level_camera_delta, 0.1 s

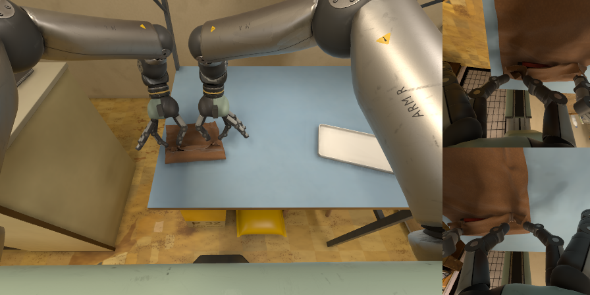R -23 521 408, -1 96 -28, 99 4 11, 23, tips 0 -21 145, 23 102 129, 0 20 147, -23 102 129. L -160 522 385, 12 86 -49, 99 -5 16, 23, tips 0 21 145, 23 -103 129, 0 -20 147, -23 -99 133. Base. Camera 574, 0 82 57, 100 0 0

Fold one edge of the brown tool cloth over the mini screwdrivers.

R501492506500500500499t500500500i500500500m500500500r500500500 L497493507t500500500i500501500m500500500r500496496 B500500500
